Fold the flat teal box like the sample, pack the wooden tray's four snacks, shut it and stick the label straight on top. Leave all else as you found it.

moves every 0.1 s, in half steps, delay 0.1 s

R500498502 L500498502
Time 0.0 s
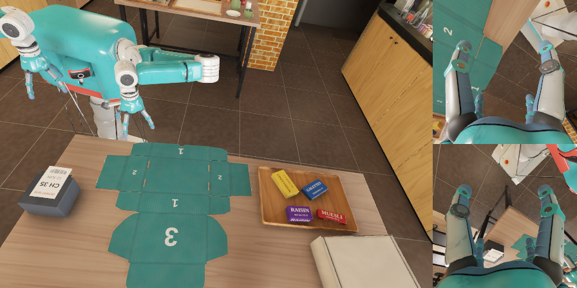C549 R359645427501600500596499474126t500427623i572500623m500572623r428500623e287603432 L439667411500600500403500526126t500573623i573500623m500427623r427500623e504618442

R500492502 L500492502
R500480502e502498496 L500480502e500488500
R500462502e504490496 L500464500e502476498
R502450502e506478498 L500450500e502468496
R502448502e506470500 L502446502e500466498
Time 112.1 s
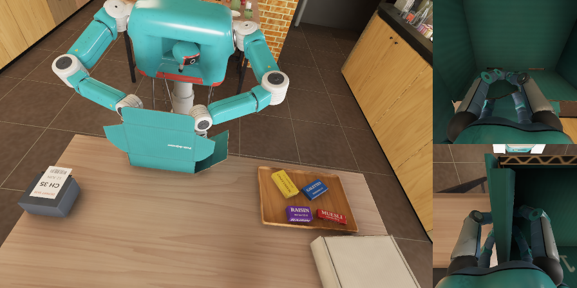C549 R440692400500600499565500424027t500484623i524500623m500524624r485500623e379635439 L501688390500600499434501575001t500506624i506500622m500491623r492500623e566617420

Rt500518490i473500486m500471483r526500482 Lt501471476i467505467m503522486r527506479
R502496502t500509495i485500493m500484492r518500489 Lt501471476i467505467m503522486r527506479
Ri486500493r517500489 Lt501471476i467505467m503522486r527506479
Ri486500493 Lt501471476i467505467m503522486r527506479
Rm499484492 Lt501471476i467505467m503522486r527506479
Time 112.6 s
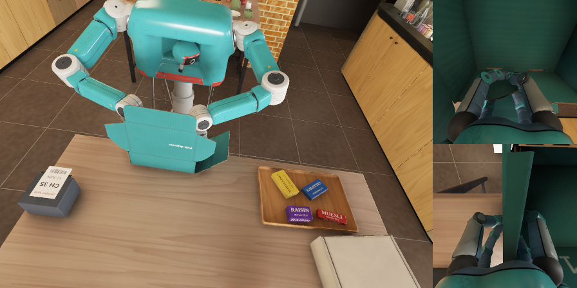C549 R440692400499600499565500424011t500491620i516500620m500515620r490500620e379635439 L501688390500600499434501575001t500506624i506500622m500491623r492500623e566617420

Lt501471476i467505467m503522486r527506479
Lt501471476i467505467m503522486r527506479
R502496502m499484491 Lt501471476i467505467m503522486r527506479
Rm499484491 Lt501471476i467505467m503522486r527506479
R502496502i485500492m498483490r518500488 Lt501471476i467505467m503522486r527506479
Rt500512493i482499490m498480488r521500486 Lt501471476i467505467m503522486r527506479
Rt500514491i479499487m498477485r524499482 Lt501471476i467505467m503522486r527506479
Rt499515490i477499486m498476484r525499481 Lt501471476i467505467m503522486r527506479
R502502502i477499485m498476484 Lt501471476i467505467m503522486r527506479
R502508502t499515490i477499485m498476484 Lt501471476i467505467m503522487r527507480
R502512502t499515490i477499485m498476484 Lt501471476i467505467m503521487r527507480
R500512500i477499485m498476484r525499480 Lt501471476i467505467m503521487r527507480
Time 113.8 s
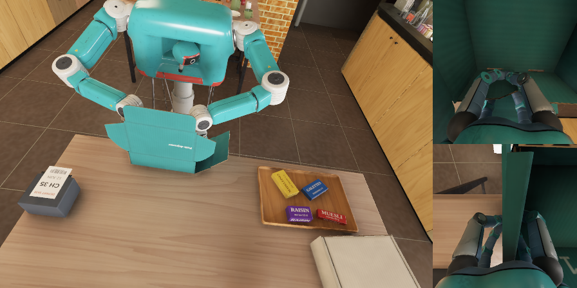C549 R440693400499600499565500424010t500491620i515500620m500515620r490500620e379636439 L501688390500600499434501575001t500506624i506500622m500491623r492500623e566617420

R500512500t499515490i478499486m497476484r525499481 Lt501471476i467505467m503521487r527507480
Rt499515489i478499485m497476484r524499482 Lt501471476i467505467m503521487r527507480
Rt499515490i478499486m497476484r524499483 Lt501471476i467505467m503521487r527507480
Rt499515490i478499486m497476484r524499483 Lt501471476i467505467m503521487r527507480
Rt499515490i478499486m497476484r524499483 Lt501471476i467505467m503521487r527507480
Rt499515490i478499486m497476484r524499483 Lt501471476i467505467m503521487r527507480
Rt499514491i480499488m498478486r522499485 Lt501471476i467505467m503521487r527507480
R502502504502502500500t500506496i490500495m498489495r511500494 Lt501471476i467505467m503521487r527507480
R504492510502504500500t500499500i500500501m500500501r500500501 Lt501471476i467505467m503521487r527507480
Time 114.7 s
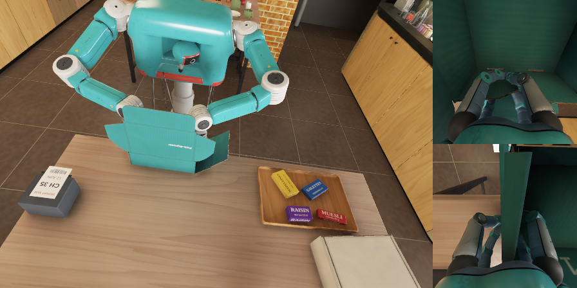C549 R440693400499600499564500423010t500491620i515500620m500515620r490500620e379636439 L501688390500600499434501575001t500506624i506500622m500491623r492500623e566617420

R504488510502504500500t500498500i502500500m500502500r498500500 Lt501471476i467505467m503521487r527507480
Rt500498500i503500500m500503500r497500500 Lt501471476i467505467m503521487r527507480
Rt500497499i503500499m500503499r496500499 Lt501471476i467505467m503521487r527507480
R500496502t500486501i512500501m500511501r486500501 Lt501471476i467505467m503521487r527507480
R500466500t500482502i515500502m500514501r483500501 Lt501471476i467505467m503521487r527507480
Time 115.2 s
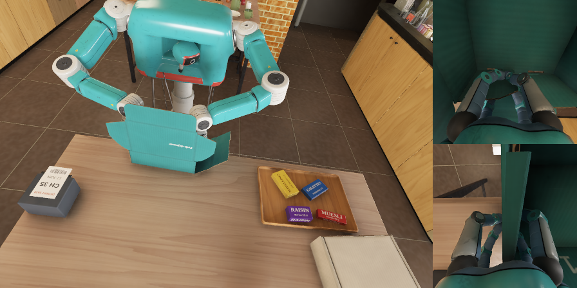C549 R441692401499600500563500422021t500485620i520500620m500520621r485500621e379636439 L501688390500600499434501575001t500506624i506500622m500491623r492500623e566617420

R500422496t500486503i514500503m500513502r487500502 Lt501471476i467505467m503521487r527507480
R502400494i505500502m500505501 Lt501471476i467505467m503521487r527507480
R504402496i498500501m500500501r497500501 Lt501471476i467505467m503521487r527507480
R508432496 Lt501471476i467505467m503521487r527507480
R514468494 Lt501471476i467505467m503521487r527507480
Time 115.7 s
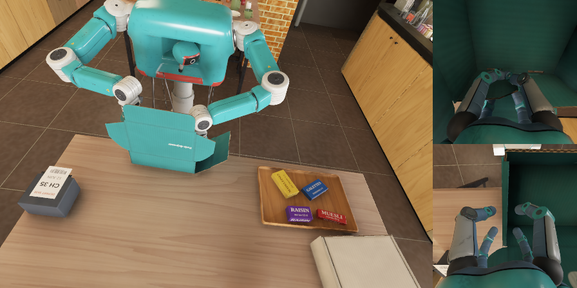C549 R442671400499600500563500422045t500471623i530500623m500530623r472500623e379626436 L501688390500600499434501575001t500506624i506500622m500491623r492500623e566617420

R522494492 Lt501471476i467505467m503521487r526507480
R524504492 Lt501471476i467505467m503521487r526507480
R516504496 Lt501471475i467506466m503521487r526507480
R506500500 Lt501471475i467506466m503521487r526507480
Lt501471475i467506466m503521487r526507480
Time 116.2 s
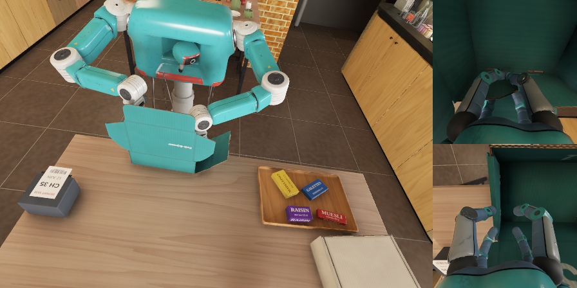C549 R446671398499600500563500422044t500471623i528500623m500529623r472500623e383625434 L501688390500600499434501575001t500506624i506500622m500491623r492500623e566617420

Lt501471475i467506466m503521487r526507480
Lt501471475i467506466m503521487r526507480
R504500500 Lt501471475i467506466m503520487r526507480
R510504500500502500500 Lt501471475i467506466m503520487r526507480
R510510500 Lt501471475i467506466m503520487r526507480
R504514500 Lt501471476i467506467m503520488r526507481
R500510500 Lt501471476i467506467m503520488r526507481
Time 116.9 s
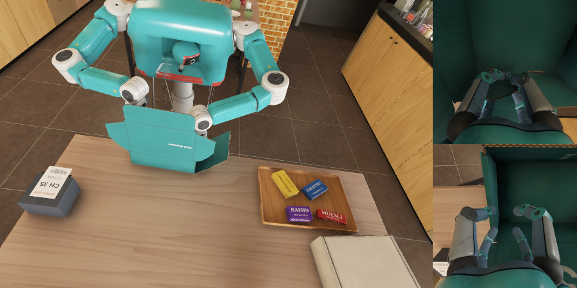C549 R447672398499600500562500422044t500471623i528500623m500529623r472500623e385626434 L501688390500600499434501575001t500506624i506500622m500491623r492500623e566617420

Lt501471476i467506467m503520488r526508481
Lt501471476i467506467m503520488r526508481
Lt501471476i467506467m503520488r526508481
Lt501471476i467506467m503520488r526508481
Lt501471476i467506467m503520488r526508481
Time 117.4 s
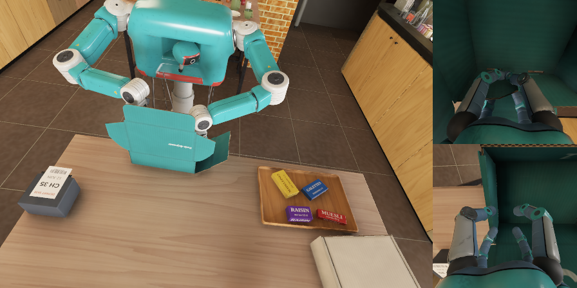C549 R448673398499600500562501422044t500471623i528500623m500529623r472500623e385627434 L501688390500600499434501575001t500506624i506500622m500491623r492500623e566617420

Rt500500501 Lt501471476i467506467m503520488r526508481
Lt501471476i467506467m503520488r526508481
R498508502 Lt501471476i467506467m503520488r526508481
R498516502 Lt501471476i467506467m503520488r526508481
R500522500 Lt501471476i467506467m503520488r526508481
R498526500 Lt501471476i467506467m503520488r526508481
